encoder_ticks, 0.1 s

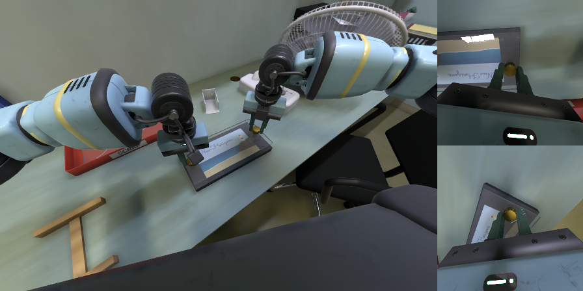R joints 132 43 -102 103 -86 83 89, 528 -215 817, 0 0 -100, -52 -86 0, 26. L joints 120 18 -87 105 -92 93 -90, 449 20 817, -1 0 -100, -4 100 0, 25. Torso joints 297. Base. Camera 219 -15 1187, 58 -12 -81, -21 -98 0
3549,2543,892,3215,1074,2988,3064,26,3415,2251,1062,3247,997,3105,1023,25,297,0,0,2048

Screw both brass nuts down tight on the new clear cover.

3556,2542,878,3214,1077,2978,3385,18,3416,2252,1056,3248,993,3100,700,17,299,0,0,2048
